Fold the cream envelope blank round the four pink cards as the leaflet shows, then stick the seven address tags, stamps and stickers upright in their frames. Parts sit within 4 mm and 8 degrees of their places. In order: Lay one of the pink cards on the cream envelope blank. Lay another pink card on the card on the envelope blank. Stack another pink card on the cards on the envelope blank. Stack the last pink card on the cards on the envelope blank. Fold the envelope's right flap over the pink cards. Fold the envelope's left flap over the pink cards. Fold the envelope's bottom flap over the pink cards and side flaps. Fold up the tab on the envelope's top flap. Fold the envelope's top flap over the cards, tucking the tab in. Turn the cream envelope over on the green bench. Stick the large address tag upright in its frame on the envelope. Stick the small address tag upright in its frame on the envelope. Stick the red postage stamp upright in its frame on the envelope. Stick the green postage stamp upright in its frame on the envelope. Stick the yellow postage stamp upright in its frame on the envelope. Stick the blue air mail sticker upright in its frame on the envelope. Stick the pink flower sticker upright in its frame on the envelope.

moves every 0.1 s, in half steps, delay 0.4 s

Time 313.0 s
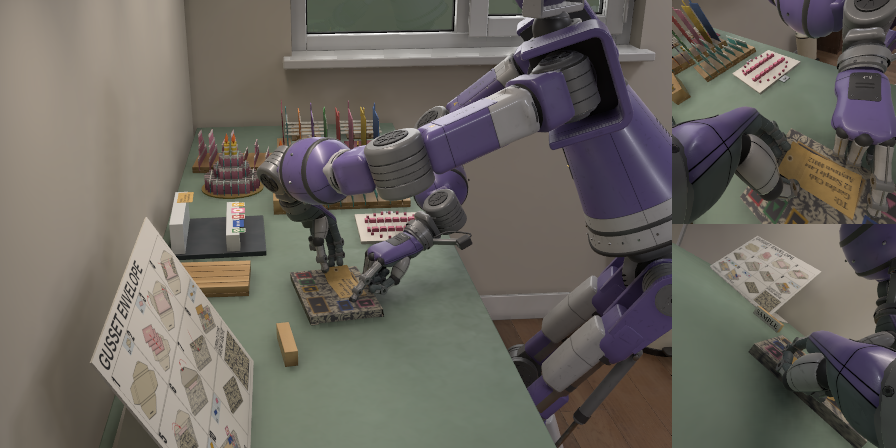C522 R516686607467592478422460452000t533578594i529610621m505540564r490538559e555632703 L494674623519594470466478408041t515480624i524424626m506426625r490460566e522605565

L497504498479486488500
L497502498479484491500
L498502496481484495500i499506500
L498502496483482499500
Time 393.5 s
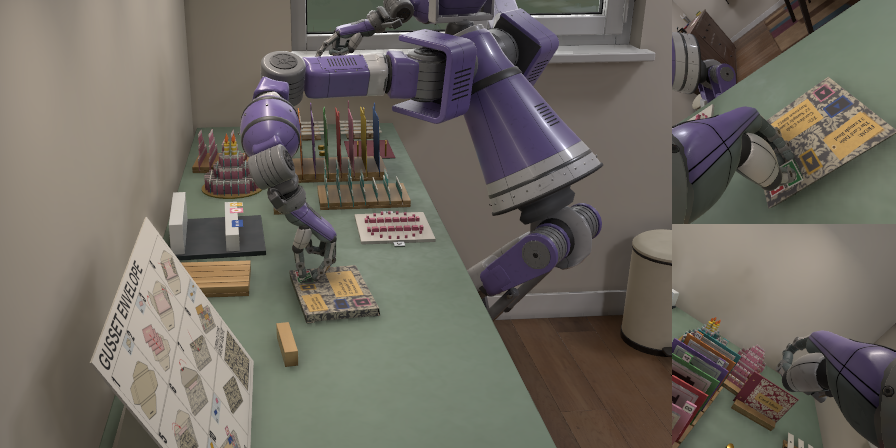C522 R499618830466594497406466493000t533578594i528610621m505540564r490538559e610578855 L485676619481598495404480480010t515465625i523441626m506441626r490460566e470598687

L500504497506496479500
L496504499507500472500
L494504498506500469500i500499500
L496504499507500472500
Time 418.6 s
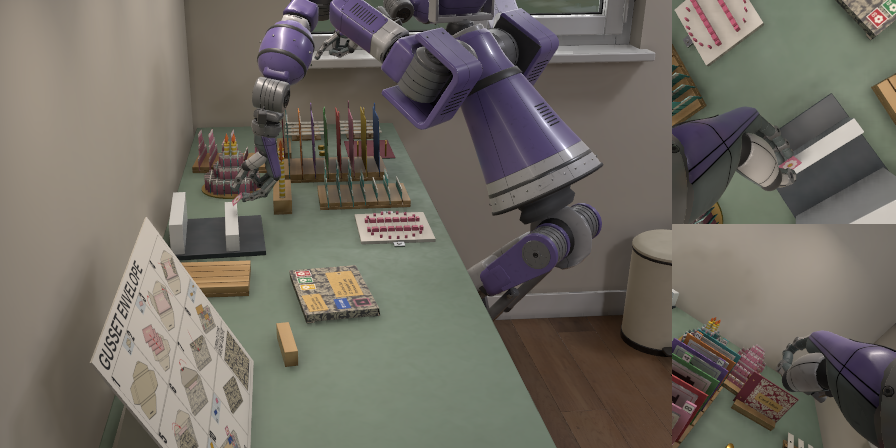C522 R499618830466594497406466493000t533578594i528610621m505540564r490538559e610578855 L446660687427568490433426491013t515466625i523438626m506439625r490460566e489561743

L560500410501498493500i501500500e458548460
L560500410501498493500i500499500e461544446
L560500410501498493500e469526425
L562504411501496493500e477522416
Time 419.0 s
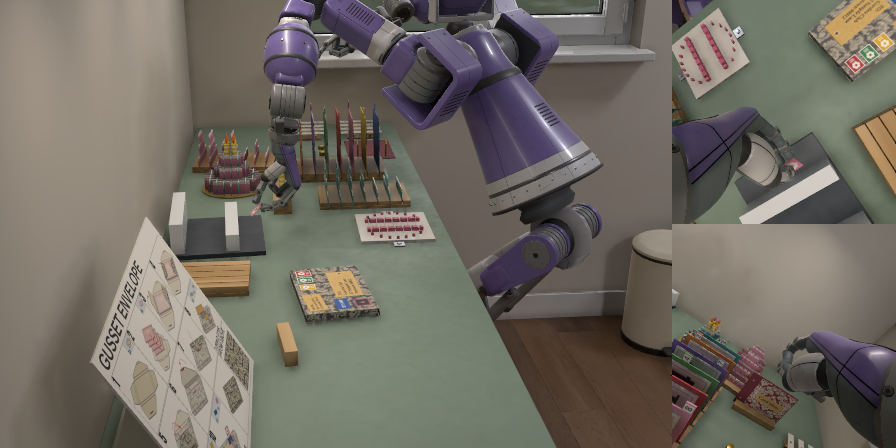C522 R499618830466594497406465493000t533578594i528610621m505540564r490538559e610578855 L459660669431571490429430489005t515461623i523442625m506441625r490460565e484559730

L562508411501498493500e473544421
L561512408501498493500
L560512410499498494500
L560516413499498494500
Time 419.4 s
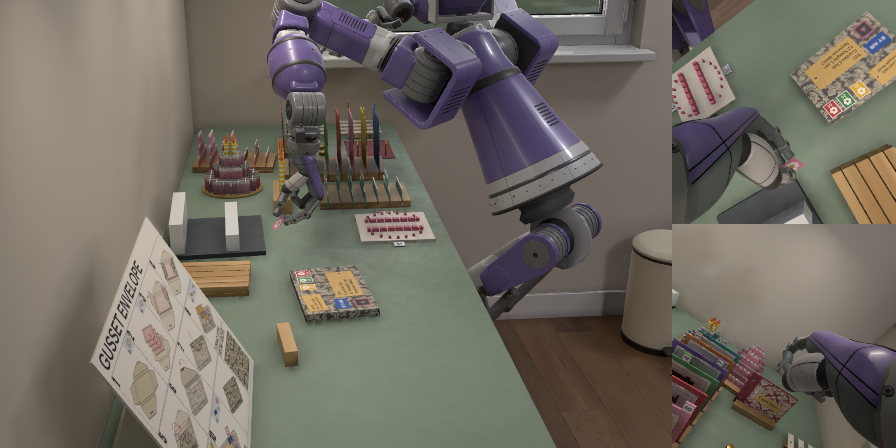C522 R499618830466594497406465493000t533578594i528610621m505540564r490538559e610578855 L472660650435575490426434488010t515466625i523441625m506441626r490460566e476566717

L560516413501498493500
L562518411501498493500
L559518412501496493500
L560518413499496492500
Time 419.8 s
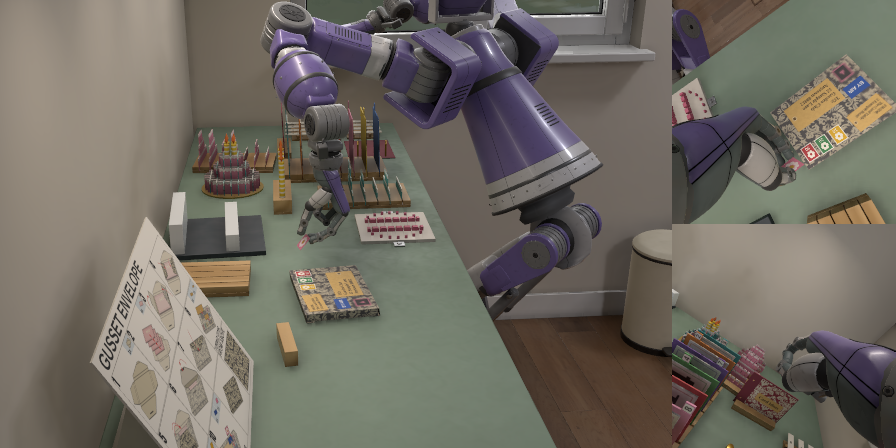C522 R499618830466594497406465493000t533578594i528610621m505540564r490538559e610578855 L485662631438578490423437486010t515466625i523441625m506441626r490460566e472574699

L560518413501498493500
L554520421501498493500
L546520432500498490500
L528522458500500487500
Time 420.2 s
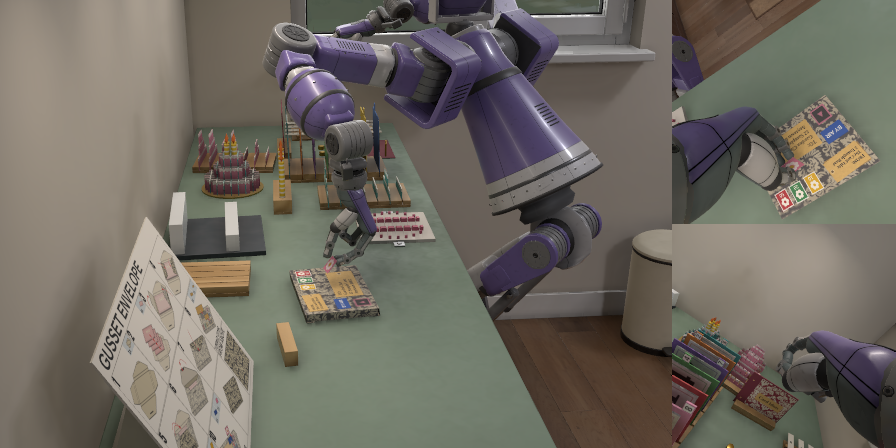C522 R499618830466594497406465493000t533578594i528610621m505540564r490538559e610578855 L498666612443581489420442484010t515466625i523441625m506441626r490460566e474582679

L511526483501500483500
L502522497504500475500
L504516501506498469500e496508505
L503512500506500467500e496508505
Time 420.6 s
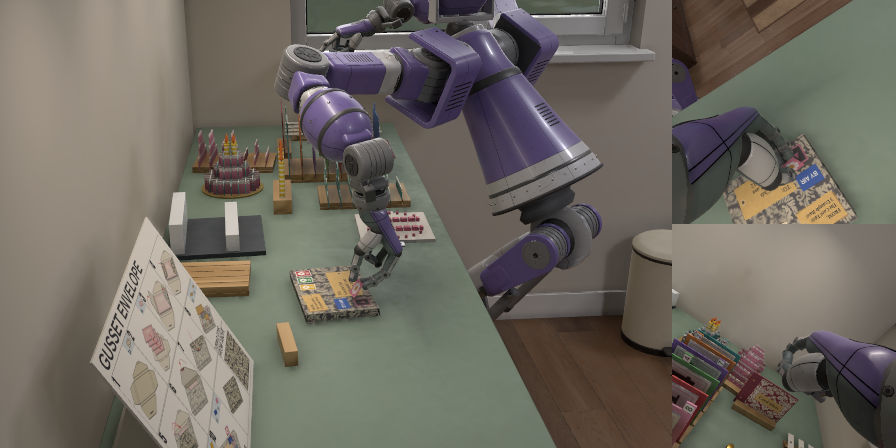C522 R499618830466594497406465493000t533578594i528610621m505540564r490538559e610578855 L509671597448585490417447483010t515466625i523441625m506441626r490460566e481590663

L500510500506500469500
L500508500506500477500
L500504500502500484500
L500502500
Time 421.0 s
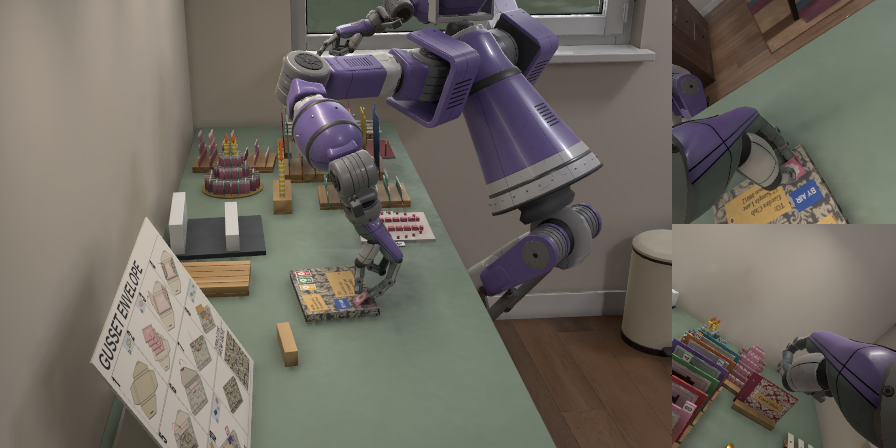C522 R499618830466594497406466493000t533578594i528610621m505540564r490538559e610578855 L511675596462592492410461481010t515466625i523441625m506441626r490460566e481593661

hold
hold
hold
L498500499501500496500
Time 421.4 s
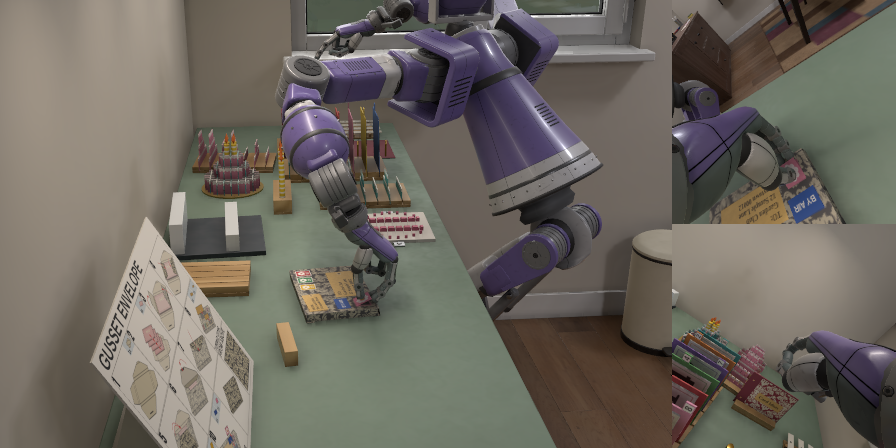C522 R499618830466594497406466493000t533578594i528610621m505540564r490538559e610578855 L512677596480598496404479481010t515466625i523441625m506441626r490460566e481595661

L497500498503502490500
L494502498505502481500
L496502499504500475500
L496502499504500472500
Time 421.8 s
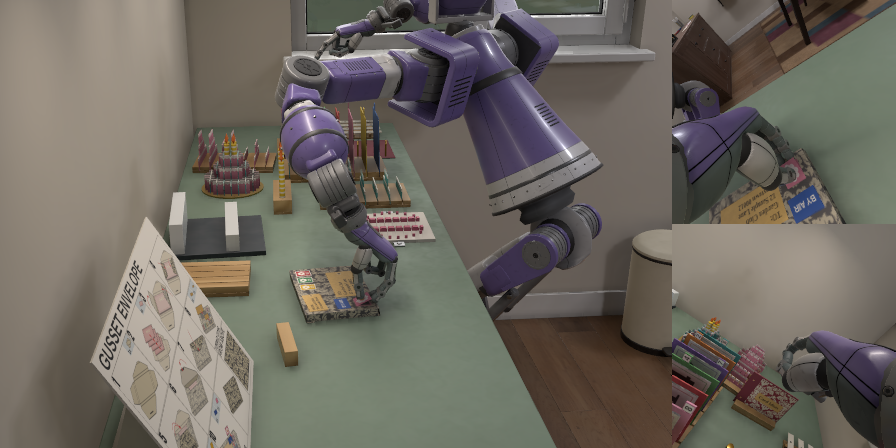C522 R499618830466594497406466493000t533578594i528610621m505540564r490538559e610578855 L512677596480598496404479481010t515466625i523441625m506441626r490460566e481595662

L496504499507500472500
L494506498505500474500m500500499
L497504498504500475500e507530491
L497506500504500482500t501499500
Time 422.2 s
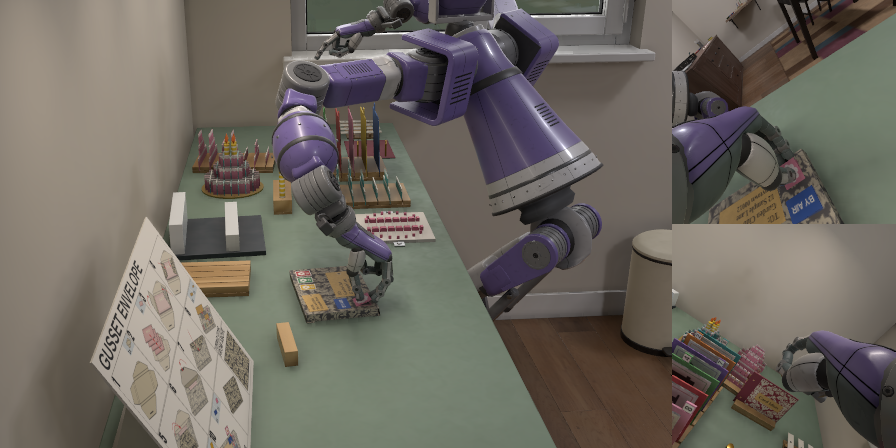C522 R499618830466594497406466493000t533578594i528610621m505540564r490538559e610578855 L512677596495600499402494481010t515466625i523441625m506441626r490460566e481598661

L500506500503500490500
L500508500502500494500
hold
hold
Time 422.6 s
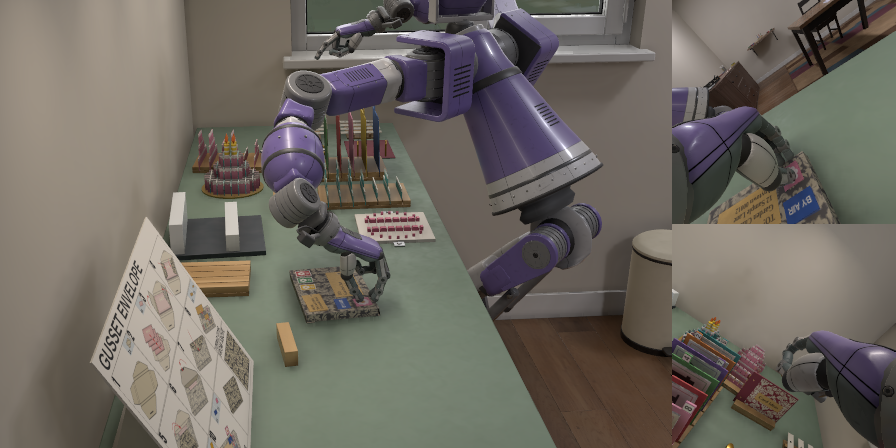C522 R499618831466594497406465493000t533578594i528610621m505540564r490538559e610578855 L511677596511599502402511481011t514466625i523440625m506441625r490460566e482603660

hold
L502500501t502500500
L503494502502498501500t502503500i500497500m500497500
L505478504499498504500t502510500i500492501m500491501
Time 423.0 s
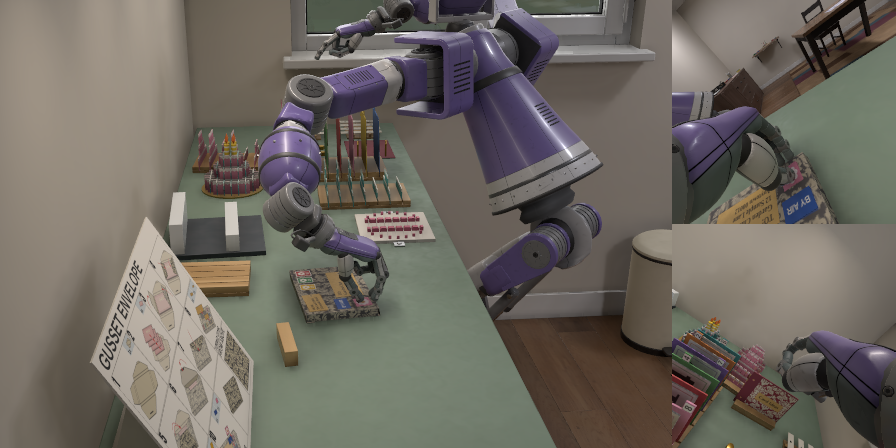C522 R499618831466594497406466493000t533578594i528610621m505540564r490538559e610578855 L511677595517599503403517482010t514465624i523440625m506441625r490460566e483605659

L507462511500500510500t500515500i500486500m500486500
L514448521497500523500t499517500i500483500m500483500
L523440528493500538500t499517500i500483500m500483500
L531436535490500545500
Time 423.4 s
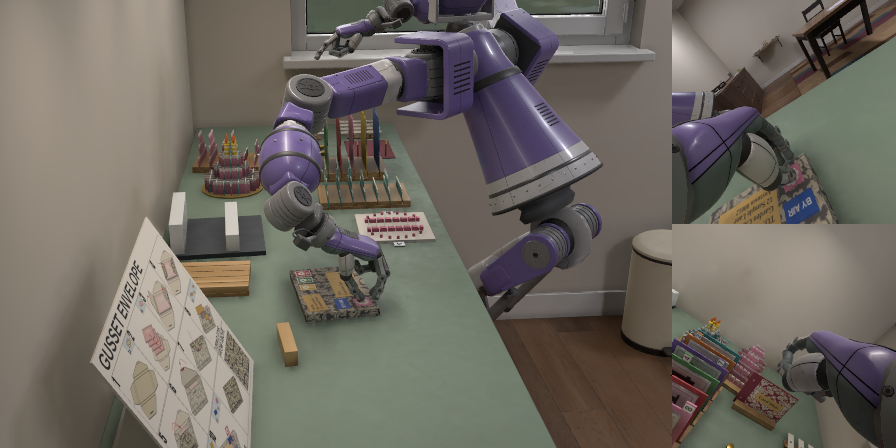C522 R499618830466594497406466493000t533578594i528610621m505540564r490538559e610578855 L512676596516599503403517481013t516467624i523439625m506439625r490460566e483604659

L534432537489500550500t500507500
L532436537490498548500
L530446533492498542500
L522462524495500529500
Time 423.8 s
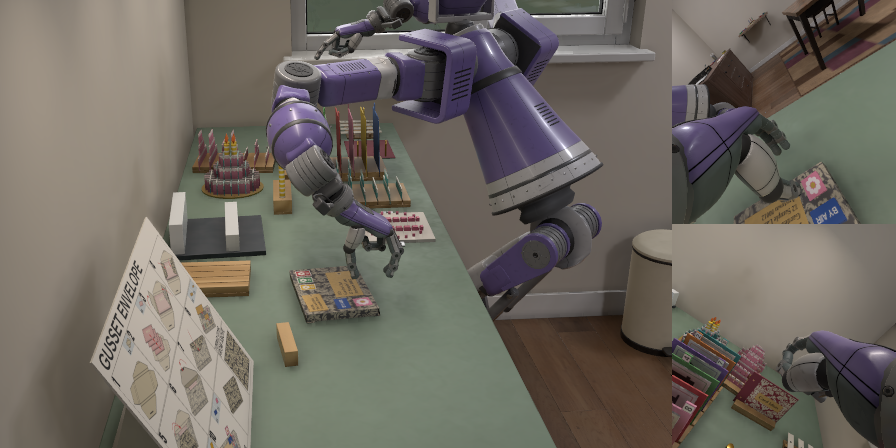C522 R499618830466594498406466493000t533578594i528610621m505540564r490538559e610577855 L514665600496600499402496481052t515486625i524419625m507419625r490460566e478598666

L513476515498500519500
L505490506498500509500
hold
L500500500
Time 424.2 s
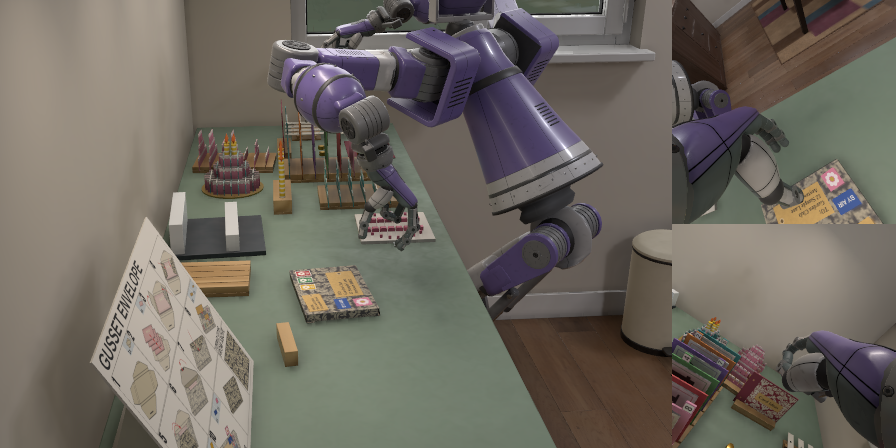C522 R499618830466594497406466493000t533578594i528610621m505540564r490538559e610577855 L520652607464593492409463481060t515491625i524416626m507416625r490460566e476588672

hold
hold
hold
hold
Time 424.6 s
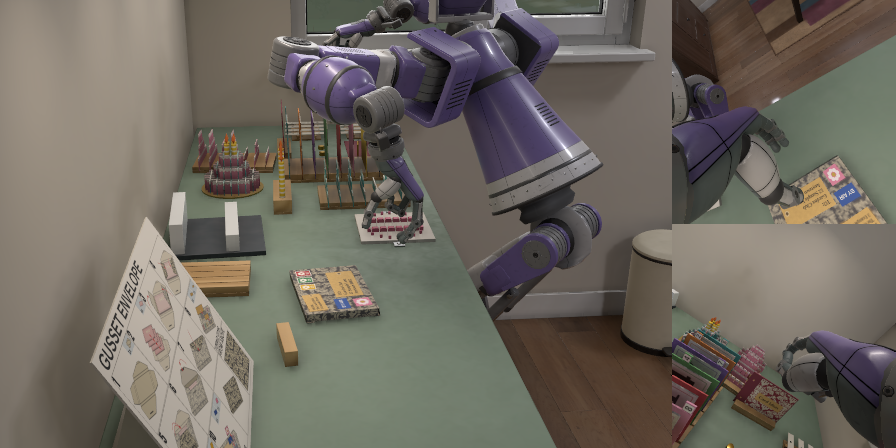C522 R499618830466594497406466493000t533578594i528610621m505540564r490538559e610577855 L520650608458590491411457482060t515491625i524416626m507416625r490460566e476586671

hold
hold
hold
hold
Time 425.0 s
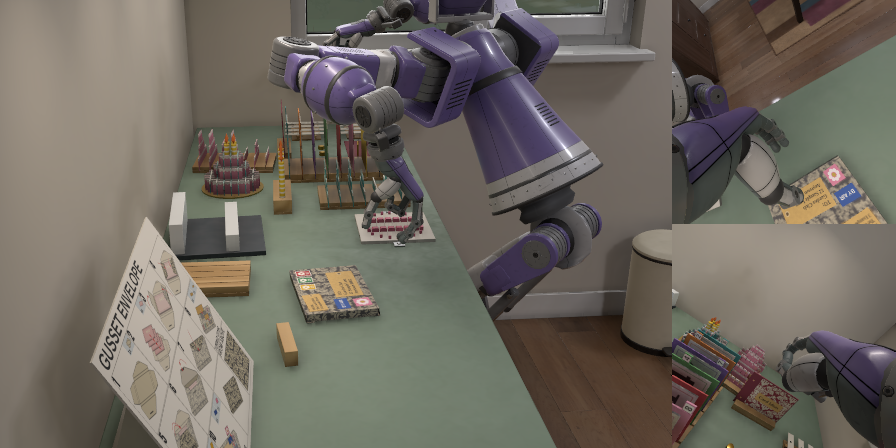C522 R499618830466594497406466493000t533578594i528610621m505540564r490538559e610578855 L520650608459591491411458482060t515491625i524416626m507416625r490460566e476586671

hold
hold
hold
hold
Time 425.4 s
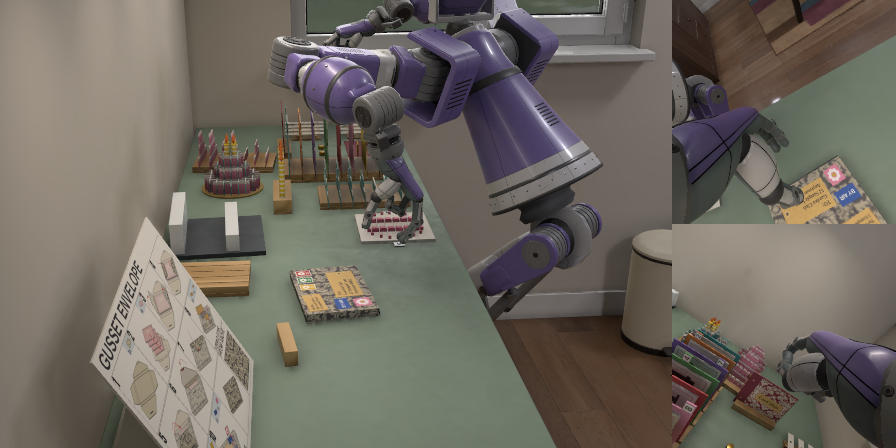C522 R499618830466594497406466493000t533578594i528610621m505540564r490538559e610578855 L520650608459591491411458482060t515491625i524416626m507416625r490460566e476586671

done
